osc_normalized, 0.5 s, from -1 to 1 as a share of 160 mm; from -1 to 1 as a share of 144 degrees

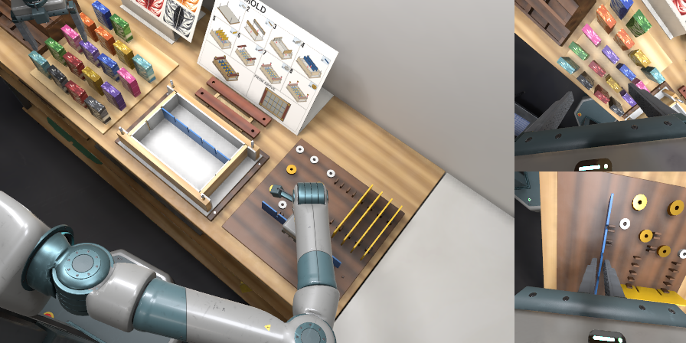R 466 -535 56, 0 0 -100, 98 -20 0, 16. L 599 306 223, 0 0 -100, 64 -76 0, 128. Camera 45 -619 1379, 36 19 -91, 47 -88 0

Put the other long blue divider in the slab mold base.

[0.002, 0.002, 0.061, 0.001, 0.001, 0.000, 1.00, 0.000, 0.000, 0.000, 0.000, 0.000, 0.000, -1.00]
